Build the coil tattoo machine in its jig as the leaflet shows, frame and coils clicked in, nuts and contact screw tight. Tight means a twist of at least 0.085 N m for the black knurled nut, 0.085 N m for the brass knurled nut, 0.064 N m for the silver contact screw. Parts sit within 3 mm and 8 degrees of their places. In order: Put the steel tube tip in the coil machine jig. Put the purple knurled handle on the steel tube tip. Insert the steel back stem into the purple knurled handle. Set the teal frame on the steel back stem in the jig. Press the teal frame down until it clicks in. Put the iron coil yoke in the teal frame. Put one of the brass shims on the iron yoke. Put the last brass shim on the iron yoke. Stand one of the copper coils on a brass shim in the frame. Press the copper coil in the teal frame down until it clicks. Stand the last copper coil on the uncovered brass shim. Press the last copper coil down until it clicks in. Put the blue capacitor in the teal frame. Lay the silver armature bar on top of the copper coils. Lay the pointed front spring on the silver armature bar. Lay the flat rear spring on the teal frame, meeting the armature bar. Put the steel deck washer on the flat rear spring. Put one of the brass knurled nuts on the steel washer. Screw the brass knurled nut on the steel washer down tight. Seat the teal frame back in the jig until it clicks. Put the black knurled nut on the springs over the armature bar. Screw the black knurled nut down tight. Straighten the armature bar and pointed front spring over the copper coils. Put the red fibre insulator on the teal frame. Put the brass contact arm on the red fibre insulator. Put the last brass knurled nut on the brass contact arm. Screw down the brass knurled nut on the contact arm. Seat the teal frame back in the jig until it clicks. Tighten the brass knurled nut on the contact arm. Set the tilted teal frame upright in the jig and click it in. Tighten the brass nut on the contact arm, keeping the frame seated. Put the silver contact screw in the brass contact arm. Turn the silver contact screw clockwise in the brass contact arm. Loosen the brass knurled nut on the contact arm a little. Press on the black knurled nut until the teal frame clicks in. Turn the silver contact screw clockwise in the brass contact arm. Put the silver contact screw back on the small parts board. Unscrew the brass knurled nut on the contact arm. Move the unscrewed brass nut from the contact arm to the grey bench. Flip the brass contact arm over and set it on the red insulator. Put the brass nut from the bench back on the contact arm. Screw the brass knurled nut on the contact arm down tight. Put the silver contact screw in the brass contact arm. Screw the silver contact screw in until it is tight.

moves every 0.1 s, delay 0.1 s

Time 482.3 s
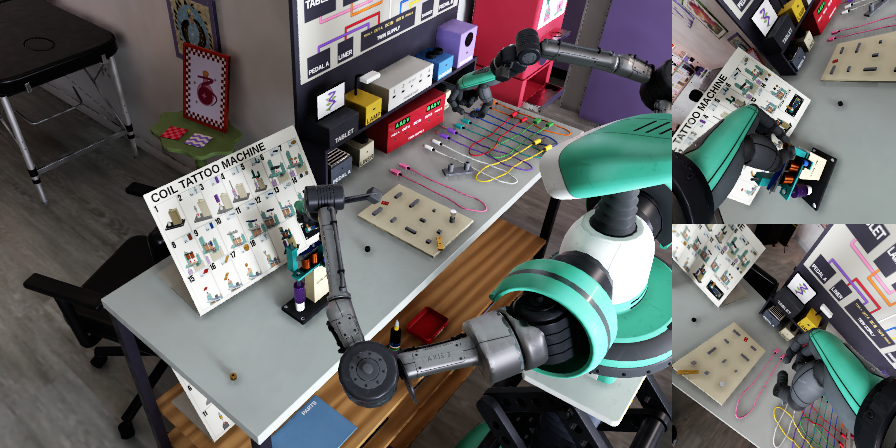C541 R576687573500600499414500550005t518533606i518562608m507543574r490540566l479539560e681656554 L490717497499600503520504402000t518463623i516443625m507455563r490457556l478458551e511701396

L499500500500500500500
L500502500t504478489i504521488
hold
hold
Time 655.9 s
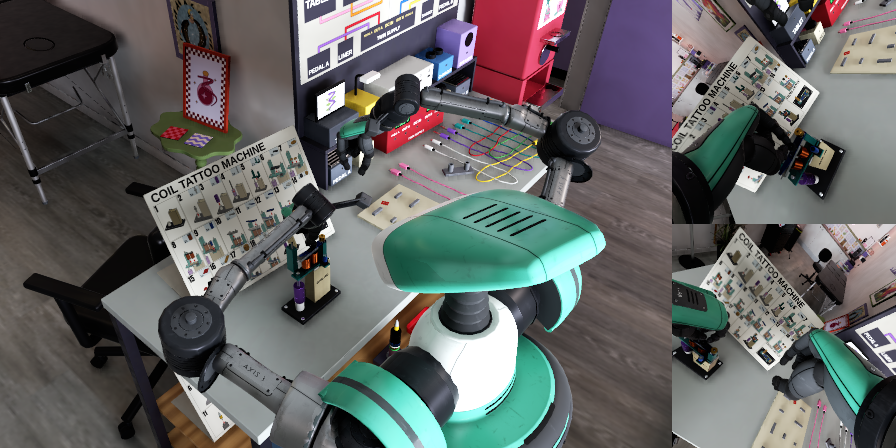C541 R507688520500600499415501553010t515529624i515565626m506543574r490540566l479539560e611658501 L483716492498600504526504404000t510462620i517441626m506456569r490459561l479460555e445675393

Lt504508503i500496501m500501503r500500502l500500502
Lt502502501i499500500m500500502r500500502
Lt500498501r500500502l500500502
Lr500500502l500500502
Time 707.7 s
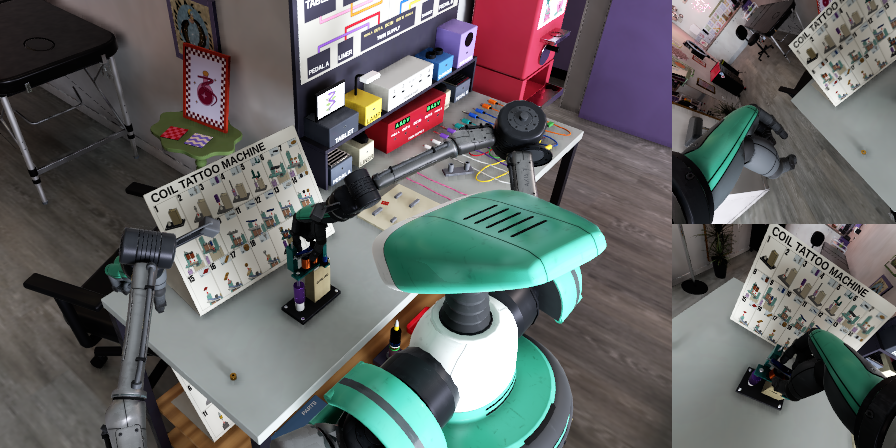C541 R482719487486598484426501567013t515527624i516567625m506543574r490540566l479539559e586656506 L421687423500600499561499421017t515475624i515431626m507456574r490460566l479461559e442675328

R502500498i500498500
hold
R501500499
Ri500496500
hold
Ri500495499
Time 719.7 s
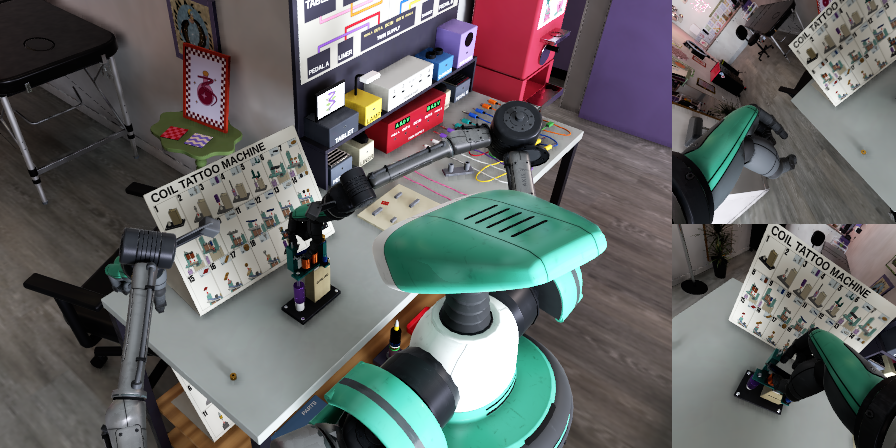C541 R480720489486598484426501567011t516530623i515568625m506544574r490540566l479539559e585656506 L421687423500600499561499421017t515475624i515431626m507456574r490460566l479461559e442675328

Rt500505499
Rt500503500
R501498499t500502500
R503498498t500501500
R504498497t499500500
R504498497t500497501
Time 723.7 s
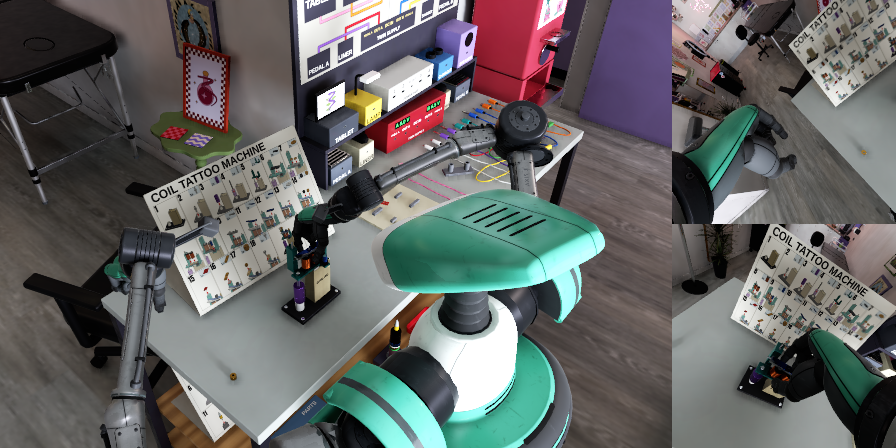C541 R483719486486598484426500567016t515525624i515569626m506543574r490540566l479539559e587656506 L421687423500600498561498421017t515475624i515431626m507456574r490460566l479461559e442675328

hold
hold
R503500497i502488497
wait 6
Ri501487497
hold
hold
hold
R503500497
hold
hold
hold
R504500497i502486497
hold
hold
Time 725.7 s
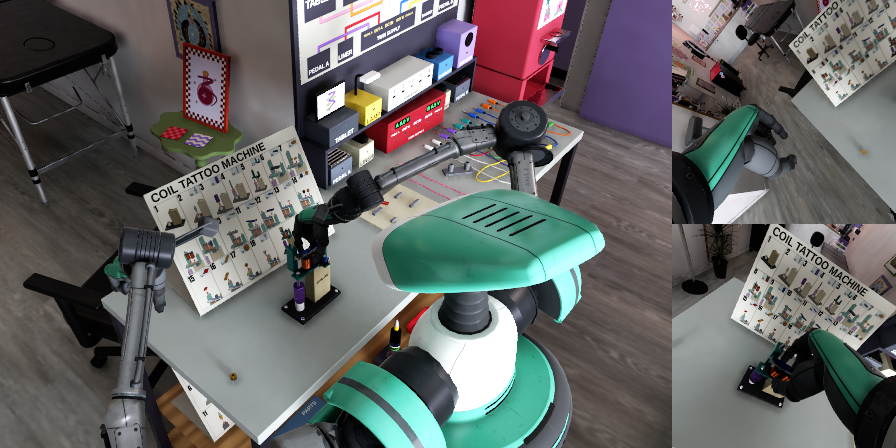C541 R483719486486598484426500567016t515525624i515569626m506543574r490540566l479539559e588656506 L420687423501600498561498421017t515475624i515431626m507456574r490460566l479461559e442675328

hold
R502500498i501490497
Ri501491497
R501500499i501492497
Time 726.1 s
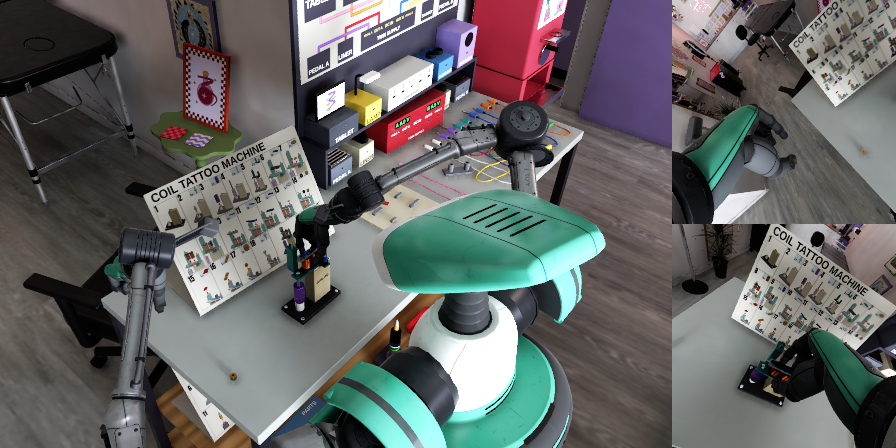C541 R483720486486598484426501567014t515525624i515565625m506543574r490540566l479539559e588656506 L421687423500600498561498421017t515475624i515431626m507456574r490460566l479461559e442675328

R498499502
R497499503i501493498
R497499503i500495499
R498500502i500498500
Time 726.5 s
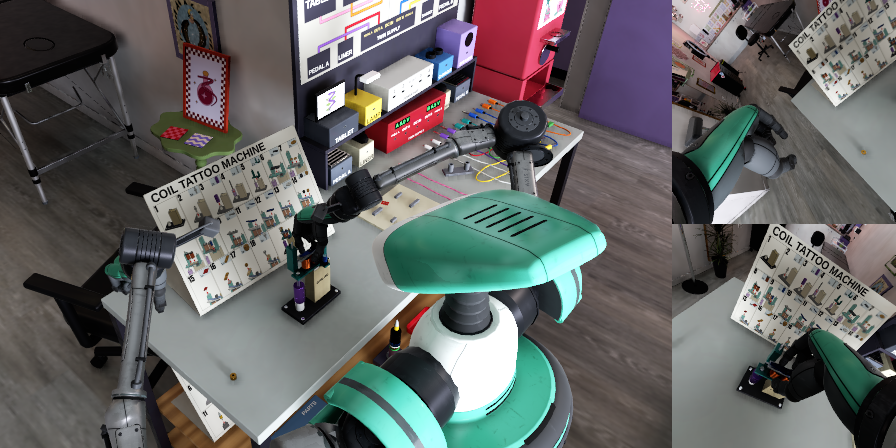C541 R482719487486598484426501567012t515525624i516561623m506543574r490540566l479539559e587656506 L421687423500600499561499421017t515475624i515431626m507456574r490460566l479461559e442675328

Ri500501500
Ri500503501
Ri499506502
R500499500i499506502
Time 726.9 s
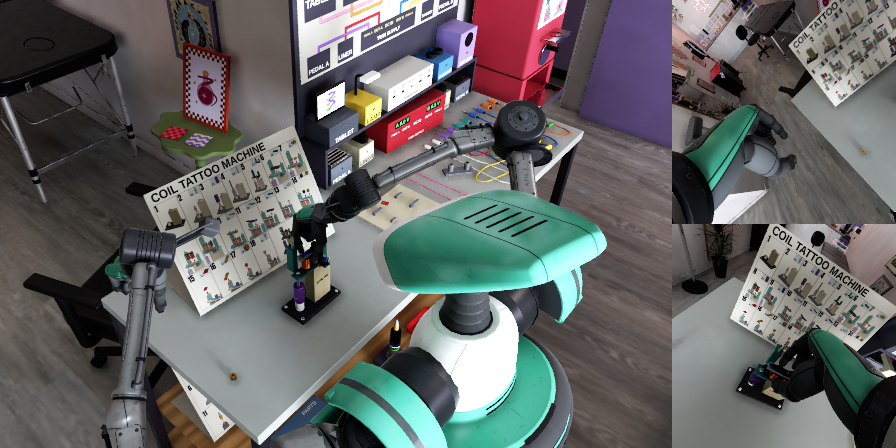C541 R482720487486598484426501567012t515525624i516562624m506544574r490540566l479539559e586656506 L421687423500600499561499421017t515475624i515431626m507456574r490460566l479461559e442675328

Rt500504500i499501501
R499500500t500506500i500496500
Rt500506500i500495500
Rt500505500i501495500
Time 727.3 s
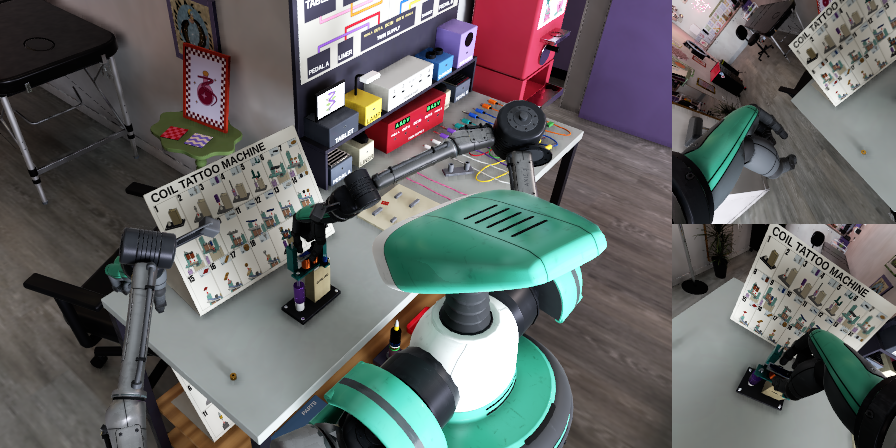C541 R481720487486598484426501567008t515530624i515562625m506544574r490540566l479539559e586656506 L421687423500600499561499421017t515475624i515431626m507456574r490460566l479461559e442675328

Rt500504500i501495500
Rt500504500i501495500
Rt500505500i500495500
Rt500503499i500497499
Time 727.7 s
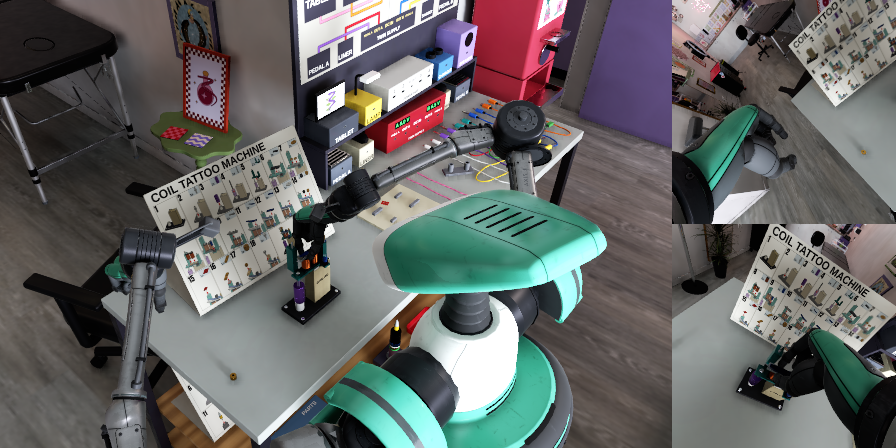C541 R481720487486598484426501567002t515534625i516558626m506544574r490540566l479539559e586656506 L421687423500600499561499421017t515475624i515431626m507456574r490460566l479461559e442675328

Rt501508497i501491496m500500498r500500498l500501499
Rt501514495i502486494m500500497r500500497l500500497
Rt501515495i502485494m500500497r500500497l501500497
Rt501515495i503484494m500500497r500500497l501501497
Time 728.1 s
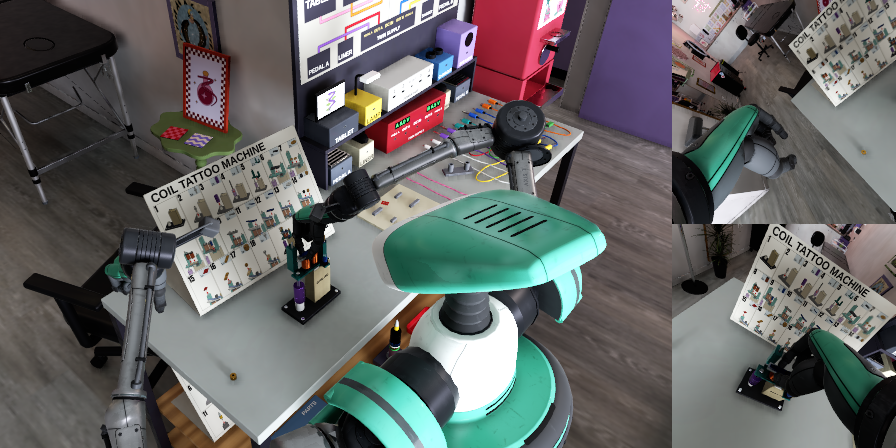C541 R481720487486598484426501567001t515535624i516557625m506544572r490540564l479539557e586656506 L421687423500600499561499421017t515475624i515431626m507456574r490460566l479461559e442675328

Rm500500497r500500497l501501497
Rm500500497r500500497
R500500500m500500497r500500497l500500498
R499500501
Rm500500497r500501497l500500498
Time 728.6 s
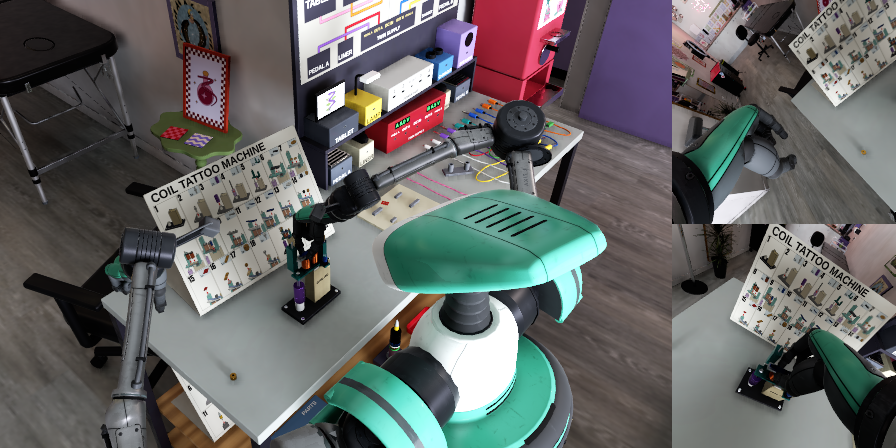C541 R481720487486598484426500567001t515535624i516557625m506544568r490540560l479540554e586656506 L421687423500600499561499421017t515475624i515431626m507456574r490460566l479461559e442675328

R499499501
Rm500500497l500501499
Ri502486495m500500497r499501499l500501499
hold
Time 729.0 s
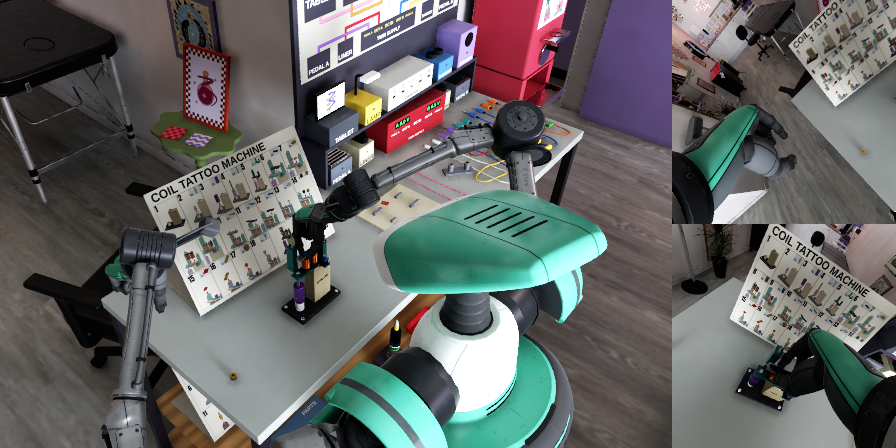C541 R481720487486598484426501567001t516534624i517556625m506544565r491541557l479540552e586656506 L421687423500600499561499421017t515475624i515431626m507456574r490460566l479461559e442675328

hold
R498500502m500501499r500501499l500501499
hold
R498499502
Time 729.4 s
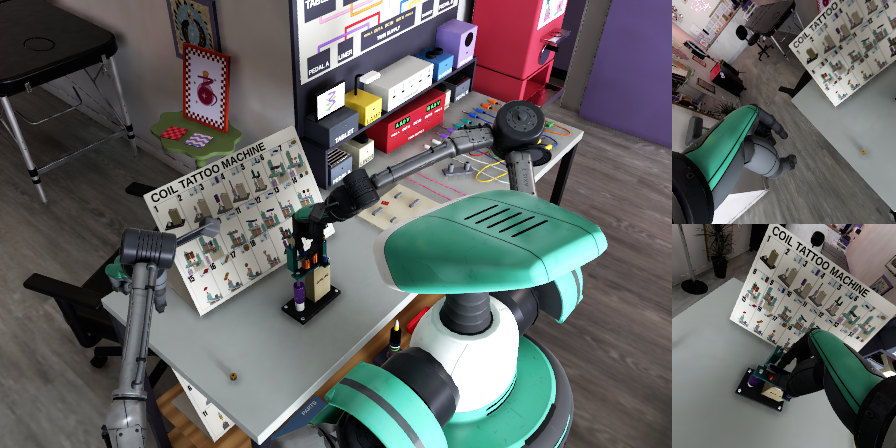C541 R481720487486598484426501567001t515534624i517555625m507545563r490542556l478541551e586656506 L421687423500600499561499421017t515475624i515431626m507456574r490460566l479461559e442675328

R498499502
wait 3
R498499502
hold
R497500503
Ri502489495r500501500
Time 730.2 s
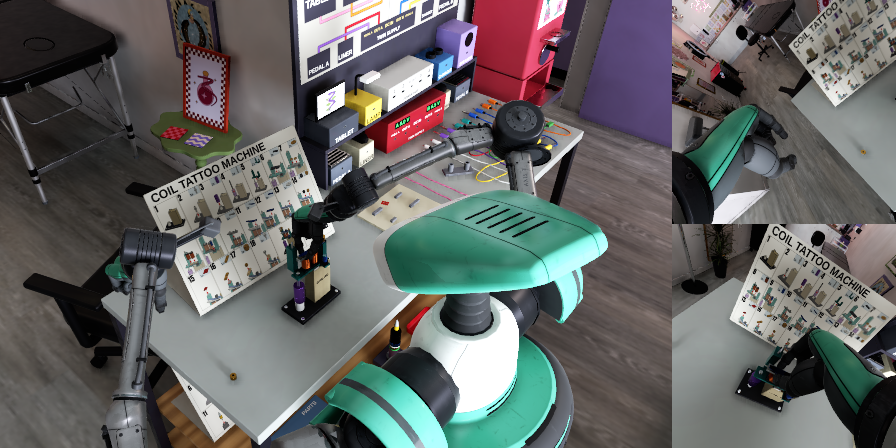C541 R481720488487598484426501567002t515533625i517554625m507545562r490542556l478542551e585656506 L421687423500600499561499421017t515475624i515431626m507456574r490460566l479461559e442675328

R498499502
Ri501491496
hold
hold
R498499502
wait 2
R497499503
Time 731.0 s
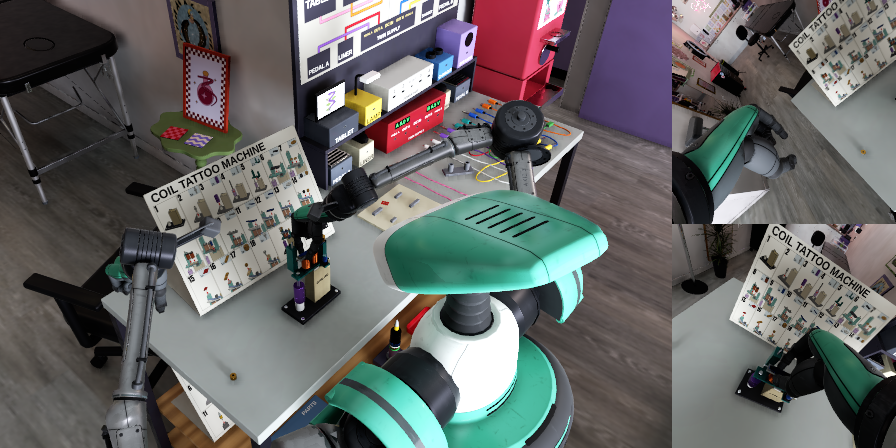C541 R480720488487598484426501567002t515532625i516554624m507545562r490543556l478542550e585656506 L421687423500600499561499421017t515475624i515431626m507456574r490460566l479461559e442675328

hold
hold
hold
hold
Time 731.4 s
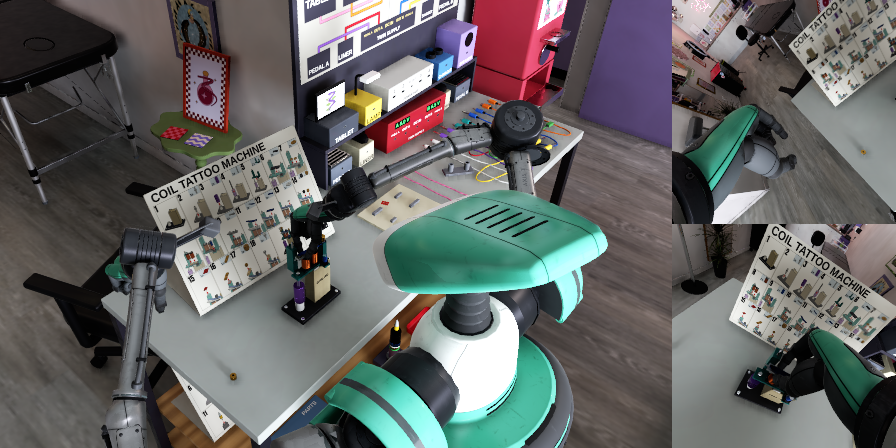C541 R480720488487598484426501567002t516532625i516554624m507545562r490543556l478542550e585655506 L421687423500600499561499421017t515475624i515431626m507456574r490460566l479461559e442675328

R501499500
R502500499t500514496i501493498
R502500499t500504499i500497499
Rt500498500i500499499
Rt500497500i500500499
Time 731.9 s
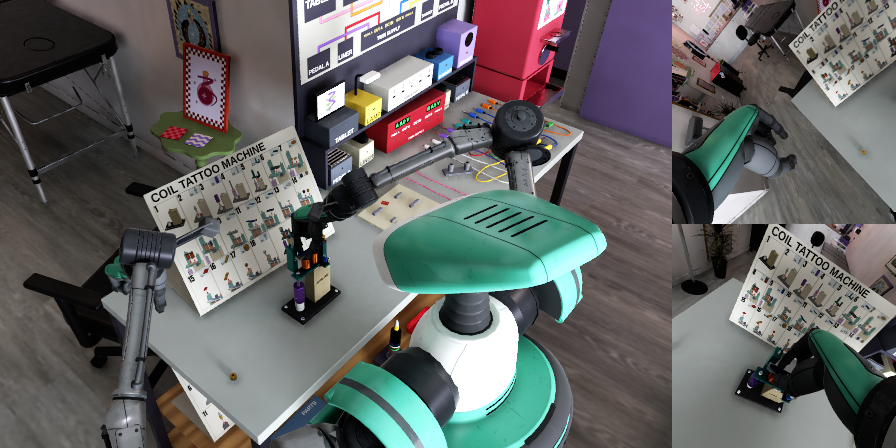C541 R480720488486598484426501567002t516533625i516556625m507545562r490543556l478542550e585655506 L421687423500600499561499421017t515475624i515431626m507456574r490460566l479461559e442675328

Rt500497500i500501499
Rt500497500i500501500
Rt500495500i499506500m500500502r500499501l500499501
Ri499510501r500500503l501497503
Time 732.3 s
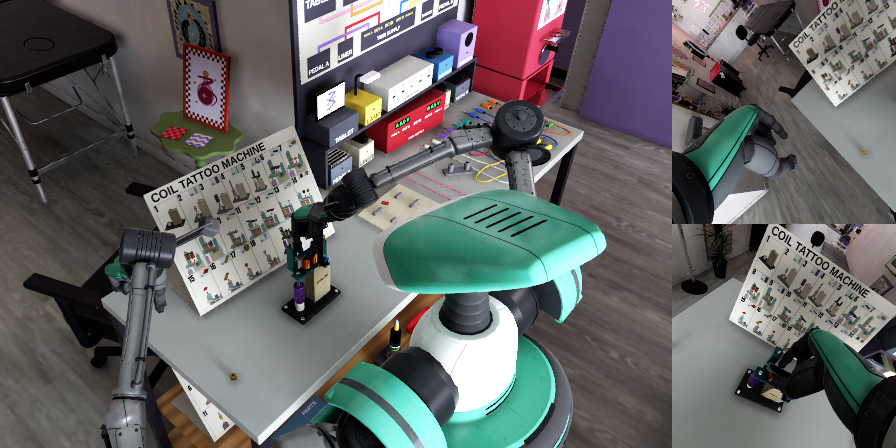C541 R480720488486598484426501567007t516529625i516558625m507545562r490543556l478542551e586656506 L421687423500600499561499421017t515475624i515431626m507456574r490460566l479461559e442675328

Ri499508501m500499507r500499504l500499504
Rm500497506r500498507l500499503
Ri500501500m500499507l500500505
Rm500500505r500499505
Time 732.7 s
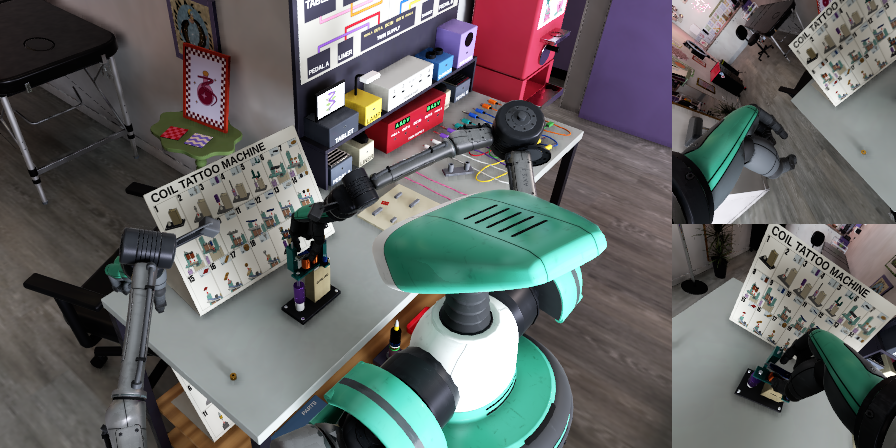C541 R481720488486598484426501567014t516526625i515567626m507543569r490541562l478540555e586656506 L421687423500600499561499421017t515475624i515431626m507456574r490460566l479461559e442675328

Rr500500502l501500504
Rt500501500r500500502
Rm499500501
hold
Rm500500501
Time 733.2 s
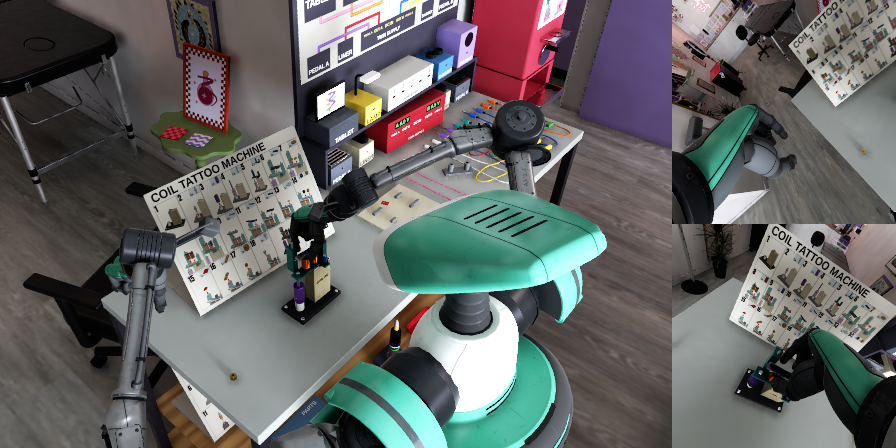C541 R481720488486598484426501567014t516526625i515567625m506543574r490540566l479539559e586656506 L421687423500600499561499421017t515475624i515431626m507456574r490460566l479461559e442675328

hold
R500493500
R501483500
R503475506
R507474516501499499500e513501499
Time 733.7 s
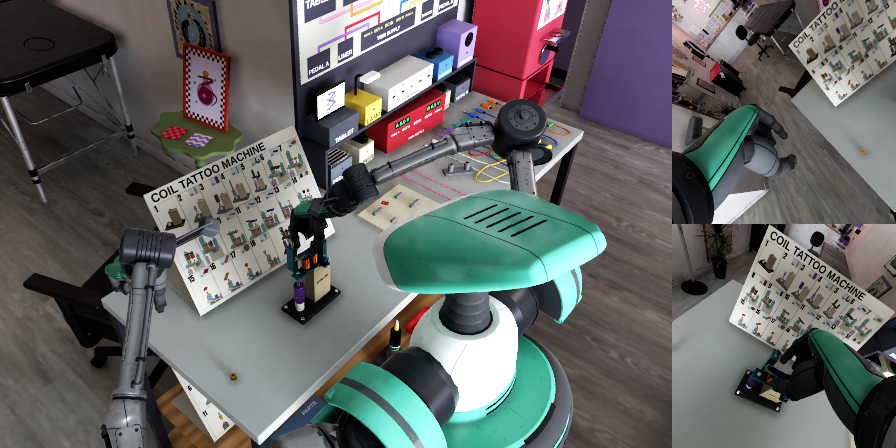C541 R481714489486598484426501567013t516527625i515567625m507543574r490540566l479539559e587654505 L421687423500600499561499421017t515475624i515431626m507456574r490460566l479461559e442675328

R512480529503499497500e517506501
R517489539504500496500
R519496539505500496500
R516498532504500496500
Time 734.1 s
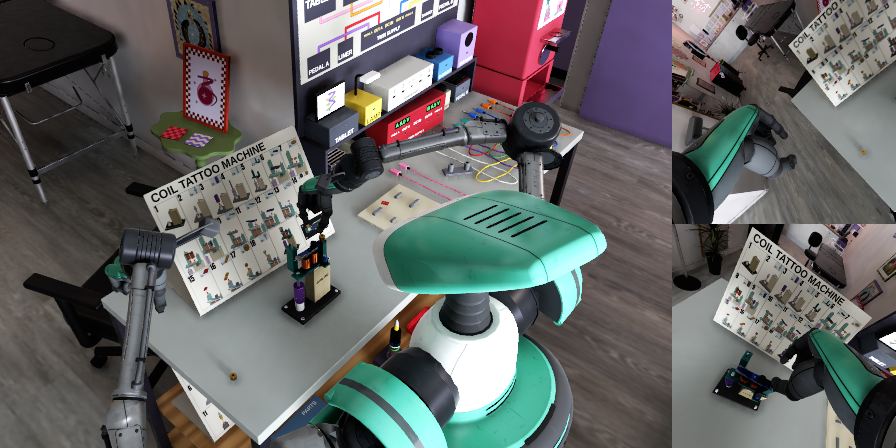C541 R486709500490599488425501567013t516527625i515567625m507543574r490540566l479539559e593656506 L421687423500600499561499421017t515475624i515431626m507456574r490460566l479461559e442675328

R511498521503500497500
R505499510
hold
hold
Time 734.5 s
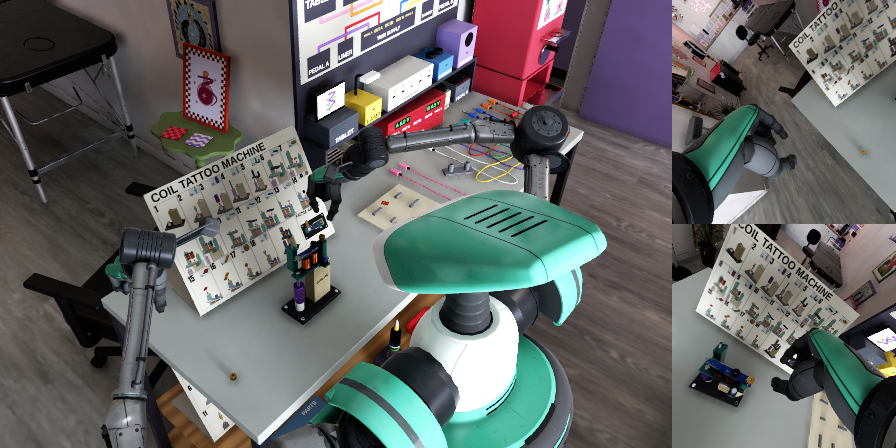C541 R490709508493599491425501567013t516527625i515567625m507543574r490540566l479539559e597658506 L421687423500600499561499421017t515475624i515431626m507456574r490460566l479461559e442675328

hold
R505504509501504500500t500503500i500498500
R510509519503508500500t499506500i500496500
R516514529504513500500i500495500
R520517535505516500500t500504500i500495500e512513502
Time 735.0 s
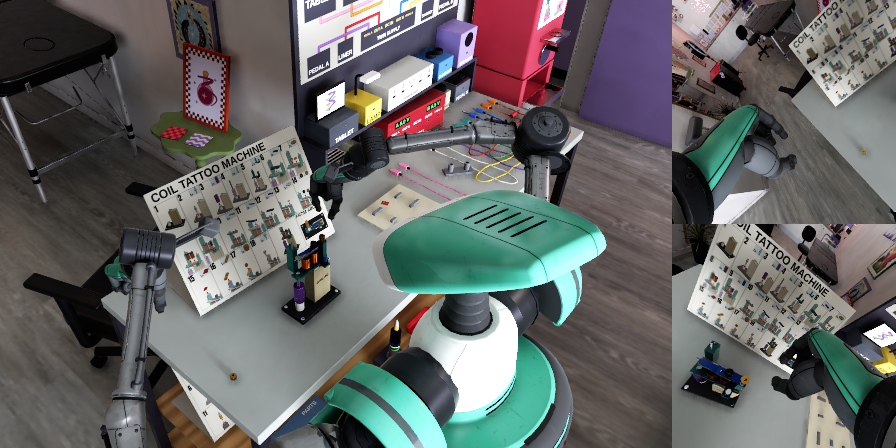C541 R492710511493600493429500570010t515529625i515566625m507543574r490540566l479539559e598659506 L421687423500600499561499421017t515475624i515431626m507456574r490460566l479461559e442675328

R522519539506517500500t500503499i500497499
R523520541506518500500t501509498i501492498m500500498r500500498l500500499
R523520542506519500500t500502499i500498499m500501500r500500499l500499500
R523520542506519499500t501506498i501494498m500500499r500500498l500500499
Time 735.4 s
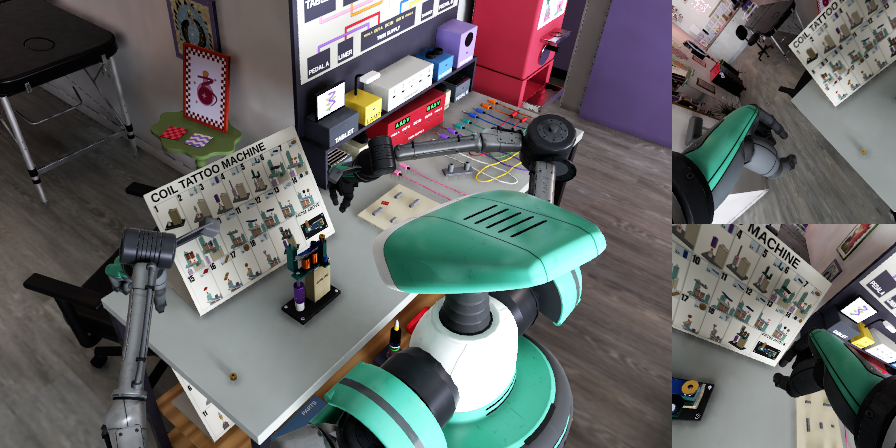C541 R500718527492600502446494584001t515535624i516559624m507543574r490540566l479539559e603664506 L421687423500600499561499421017t515475624i515431626m507456574r490460566l479461559e442675328

R523520542507518499500t499496501i499503501m500500501r500500501l500500501
R523520542507518499500
R523521542507518500500i499504502e498509503
R522520542506519500500e495508504
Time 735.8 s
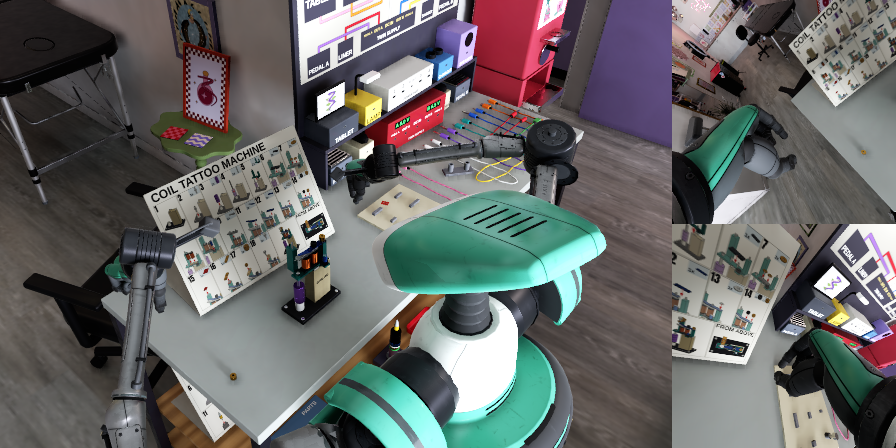C541 R510726544495599512469487594000t515536624i516559625m507543574r490540566l479539559e604667507 L421687423500600499561499421017t515475624i515431626m507456574r490460566l479461559e442675328

R523521542506519500500t500499500
R522520542507519500500
R522521542507518499500
R521520542506518499500
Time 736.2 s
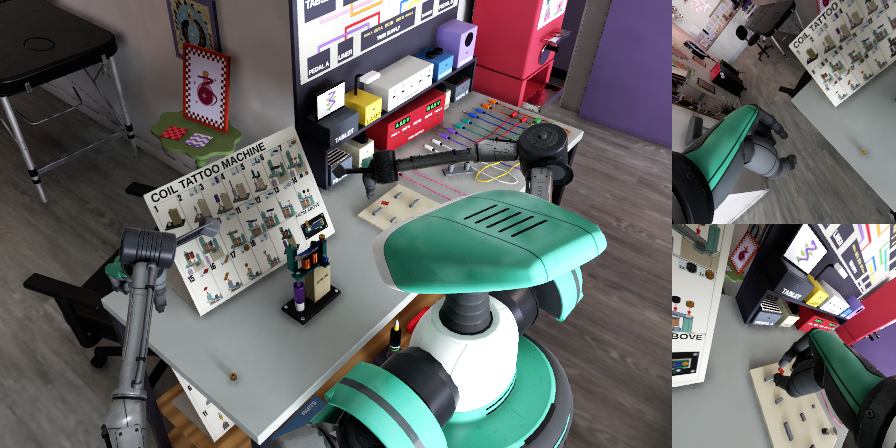C541 R520736563500598522498478597003t515534624i515560626m507543574r490540566l479539560e600670509 L421687423500600499561499421017t515475624i515431626m507456574r490460566l479461559e442675328

R521520541506518500500e479498504
R519519537506517500500e475498504
R513518526505512500500e477498503
R508517515503507500500e482499502
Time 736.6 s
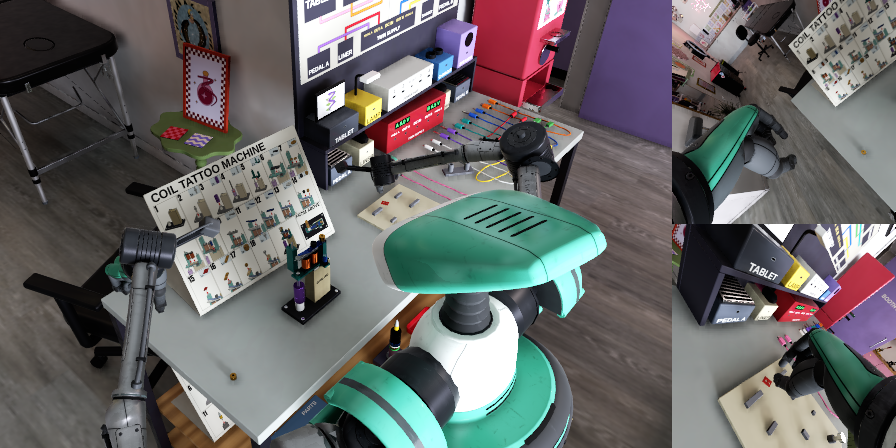C541 R528743578506596528518471594003t515534624i515560626m507543574r490540566l479539560e594670510 L421687423500600499561499421017t515475624i515431626m507456574r490460566l479461559e442675328

R503510506e488498501
hold
hold
hold
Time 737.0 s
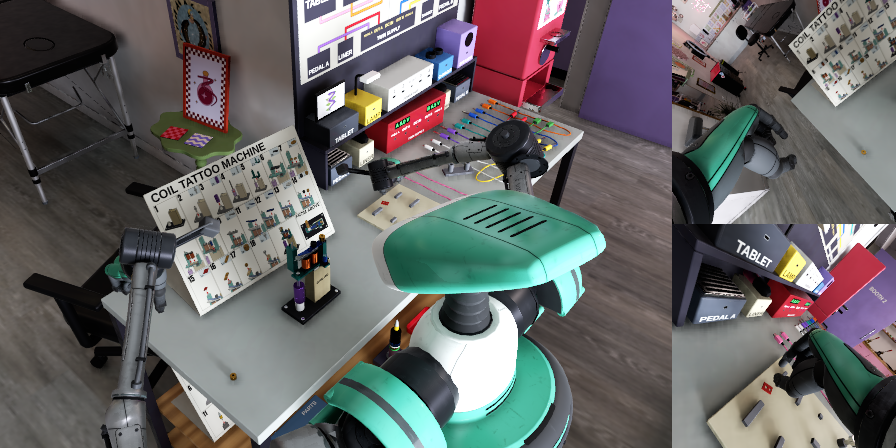C541 R530748582508595530524469592003t515534624i515560626m507543574r490540566l479539560e589669511 L421687423500600498561499421017t515475624i515431626m507456574r490460566l479461559e442675328

hold
R501510500
R502519500499500500500e492502501
R503520500e490501501
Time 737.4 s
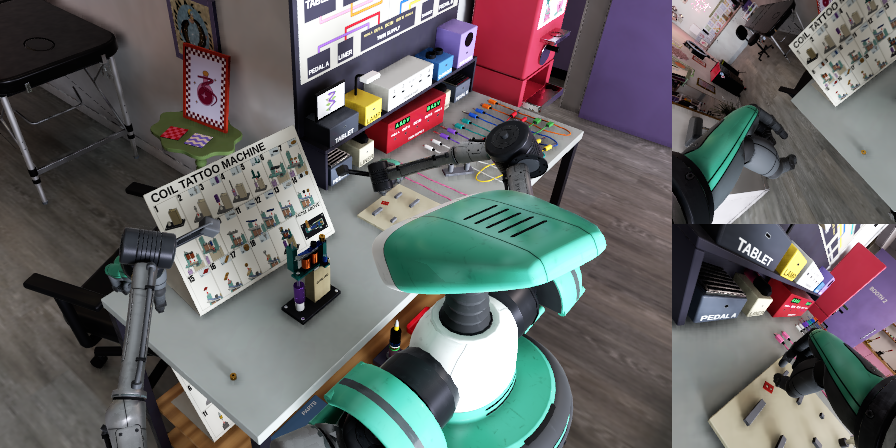C541 R531750582508595530524469592003t515534624i515560626m507543574r490540566l479539560e588669511 L421687423500600499561499421017t515475624i515431626m507456574r490460566l479461559e442675328

R502513500e491498500
R501509500
R501507501
R503504504
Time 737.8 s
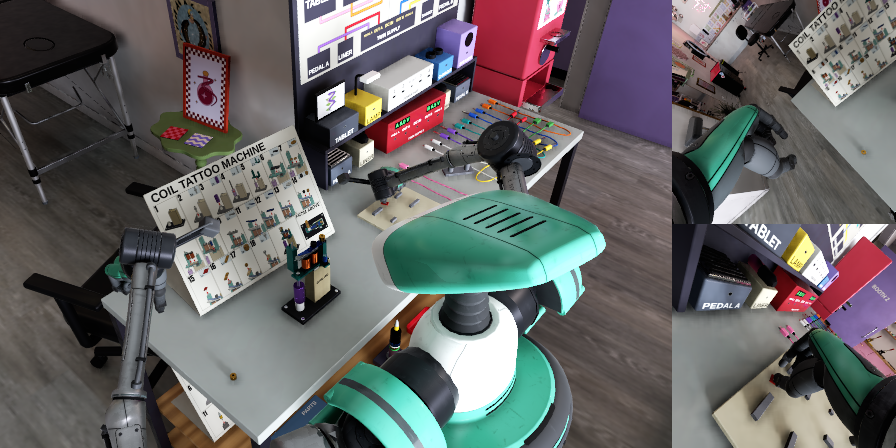C541 R531755582508595529524470592002t515534624i515560626m507543574r490540566l479539560e585669511 L421687423500600499561499421017t515475624i515431626m507456574r490460566l479461559e442675328

R505503508
R508503512t500497501
R508503513
R508502512
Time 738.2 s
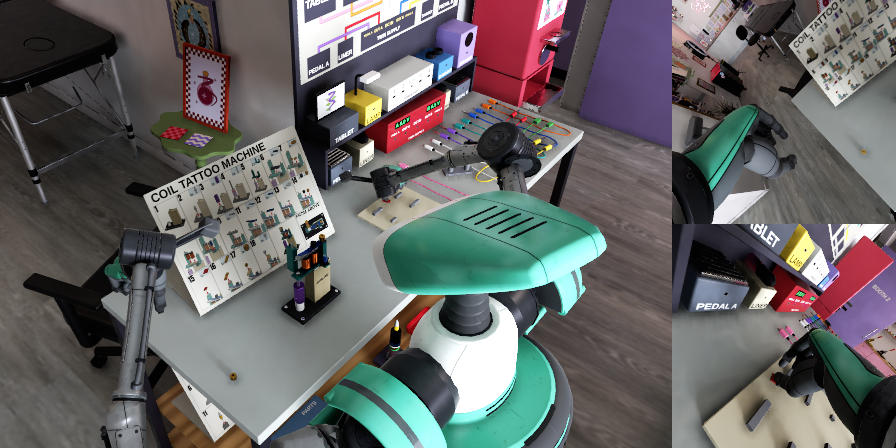C541 R533756586508595529524470592001t515536624i515560626m507543574r490540566l479539560e585670511 L421687423500600499561499421017t515475624i515431626m507456574r490460566l479461559e442675328

R507501510t501496502
R505497507t501496502
R503491503t500496501
R501482501
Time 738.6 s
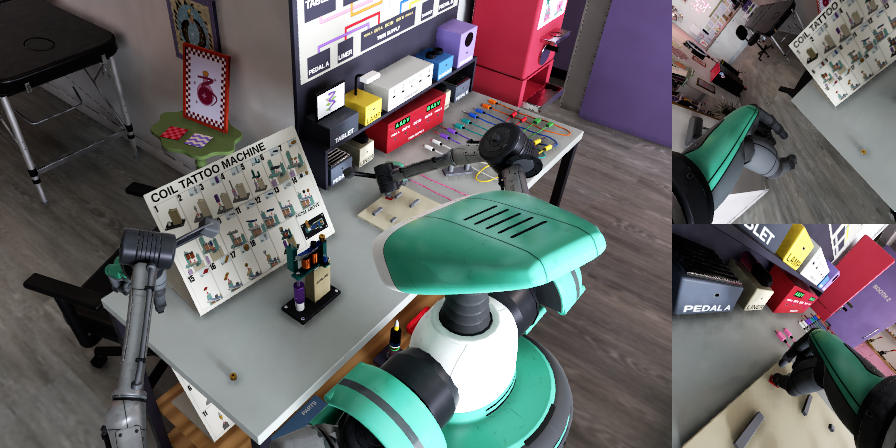C541 R535755588508595529524470592004t516532625i515560626m507543574r490540566l479539560e586671511 L421687423500600499561499421017t515475624i515431626m507456574r490460566l479461559e442676328

R500475500t500500499
R500481499t500502499
hold
hold
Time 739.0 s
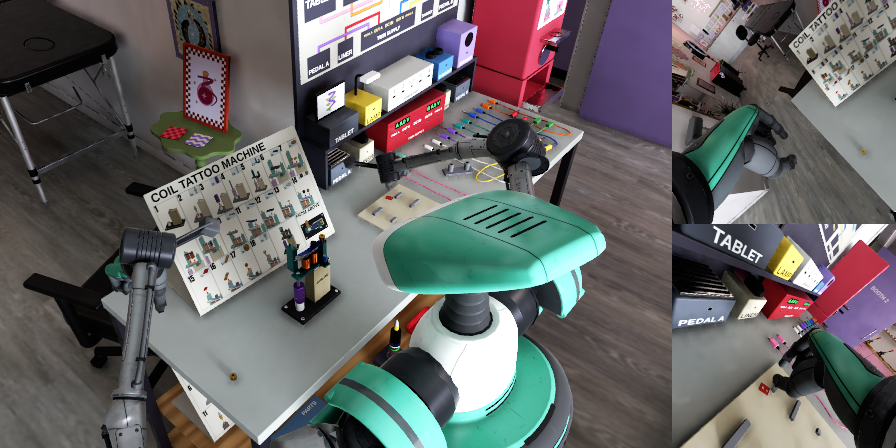C541 R535747588508595529524470592004t515533624i515560626m507543574r490540566l479539560e589668510 L421687423500600499561499421017t515475624i515431626m507456574r490460566l479461559e442675328

R500500501
hold
Rt500499500i500502500
Rt499490502i499513502
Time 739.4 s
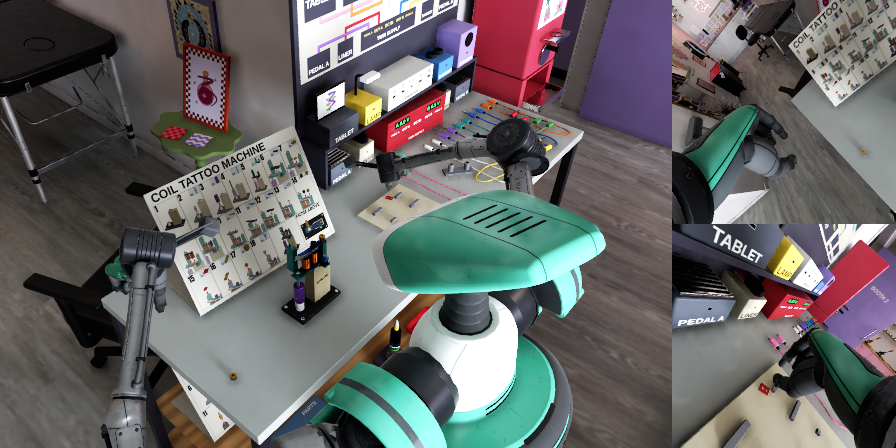C541 R535748589508595529524470592004t515533624i515560626m507543574r490540566l479539560e589668510 L421687423500600498561499421017t515475624i515431626m507456574r490460566l479461559e442675328

Rt499476503i498530502
Rt500462500i499531501
Rt501468497i500529496
R500500500t501478496i502518496
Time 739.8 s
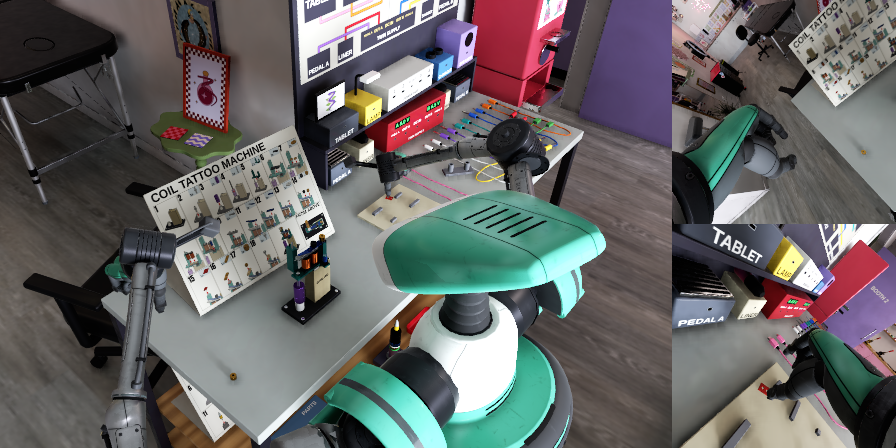C541 R535747589508595529524470592056t515498626i514594627m507543574r490540566l479539560e589668510 L421687423500600499561499421017t515475624i515431626m507456574r490460566l479461559e442675328

hold
Ri501506498
Ri500502499
R500500499498501501500t499507501i499494501
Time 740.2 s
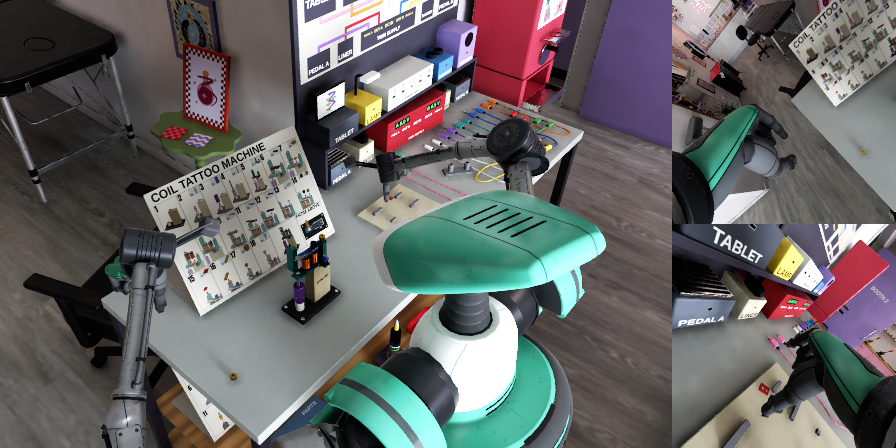C541 R535747589508595529524470592070t515488623i516604624m507543574r490540566l479539560e589668510 L421687423500600499561499421017t515475624i515431626m507456574r490460566l479461559e442675328

R500502498495503503500t499511501i499490501
R500504497492505506500t500513501i500490500
R501505497490507509500t500510498
R501505496488508510500t500510492
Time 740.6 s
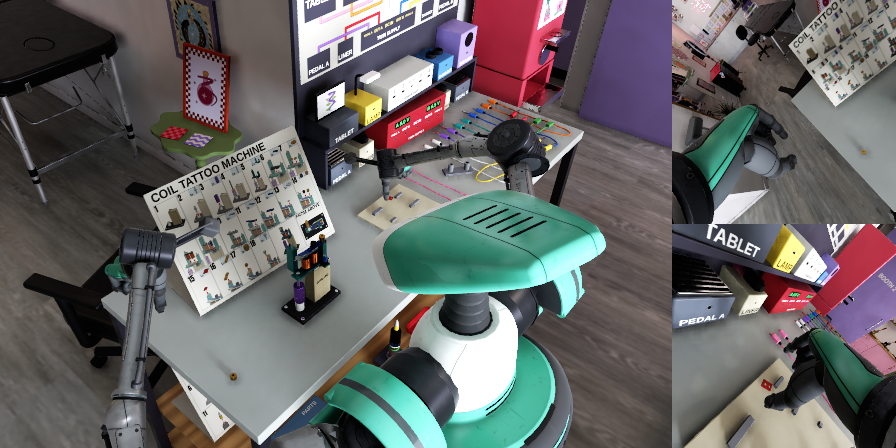C541 R535749587502598520532481593049t515502624i515589626m507543574r490540566l479539560e590669510 L421687423500600499561499421017t515475624i515431626m507456574r490460566l479461559e442675328

R501505496487509510500t501513483i500495490
R500508497489507509500t501510485i500489483
R500512497492505506500t501510490i501490484
R500512498496502503500t500511496i501491490e495501501
